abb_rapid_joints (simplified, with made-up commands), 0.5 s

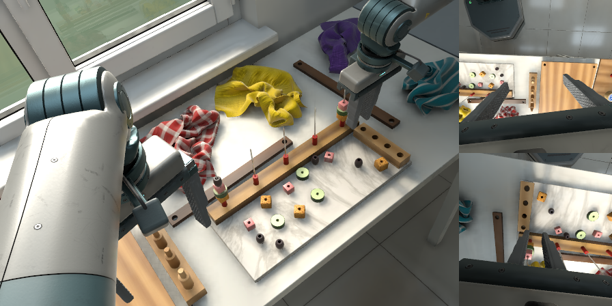R joints 105 41 -96 120 -85 87 -90, 534 -176 109, 11 -2 -99, 19 98 0, 30. L joints -22 136 35 105 132 -83 35, 506 348 302, 0 0 -100, 0 100 0, 128. Torso joints 574. Camera 219 409 780, 54 -38 -76, -70 -69 -15
T_ROB_R: MoveAbsJ [105.3,40.6,-96.4,120.3,-85.0,87.3,-90.1], v10, fine, tool0;
T_ROB_R: g_MoveTo 30.0;
T_ROB_L: MoveAbsJ [-21.6,136.1,34.7,105.0,131.8,-83.4,35.5], v10, fine, tool0;
T_ROB_L: g_MoveTo 128.0;
Set_torso [573.9];

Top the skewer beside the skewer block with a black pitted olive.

T_ROB_R: MoveAbsJ [100.7,35.5,-97.9,122.0,-83.8,83.9,-83.9], v150, fine, tool0;
T_ROB_R: g_MoveTo 27.0;
T_ROB_L: MoveAbsJ [-21.7,136.1,34.6,105.2,131.7,-83.2,35.6], v10, fine, tool0;
Set_torso [575.5];
